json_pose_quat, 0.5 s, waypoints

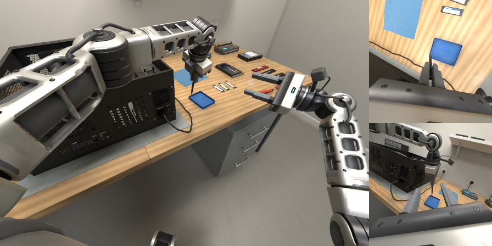R 568 -83 166, 32 95 0, 82 -28 51, 50. L 677 123 96, 35 13 -93, -53 -79 -31, 8. Camera 118 21 408, 68 18 -72, 25 -97 0
{"right": {"position": [0.568, -0.083, 0.166], "rotation": [0.246, -0.448, -0.548, -0.662], "gripper": 0.050}, "left": {"position": [0.677, 0.123, 0.096], "rotation": [0.117, -0.934, 0.302, -0.148], "gripper": 0.008}}

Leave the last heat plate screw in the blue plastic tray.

{"right": {"position": [0.568, -0.082, 0.166], "rotation": [0.244, -0.448, -0.549, -0.663]}, "left": {"position": [0.680, 0.128, 0.102], "gripper": 0.000}}
